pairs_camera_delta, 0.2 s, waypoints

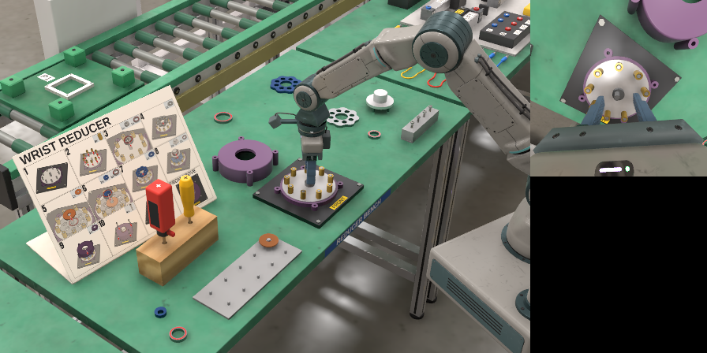R 111 -11 1853, 1 81 59, -1 -59 81, 52. Base. Camera 1152, 0 -81 -59

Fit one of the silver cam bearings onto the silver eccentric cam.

position x=+7 y=-15 z=+1 grip=-1
